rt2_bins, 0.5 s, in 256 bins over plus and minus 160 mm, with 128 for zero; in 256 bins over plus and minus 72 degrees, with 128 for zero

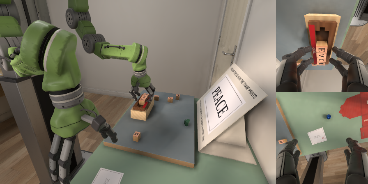R 417 -330 924, 9 5 -99, -27 -96 -8, 126, tips 18 -74 147, 18 74 147, -18 74 147, -18 -74 147. L 418 138 865, 0 33 -94, -100 1 0, 53, tips 19 35 147, 18 -34 147, -18 -31 146, -18 29 147. Base. Camera 620 -554 1212, -29 87 -40, 95 31 -1

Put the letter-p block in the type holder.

0 128 128 128 128 128 128 0 128 128 128 128 128 128 128 128 128 128 128 128 129 130 137 127 128 129 156 128 125 128 128 133 128 128 130 128 128 129 128 128 128 128
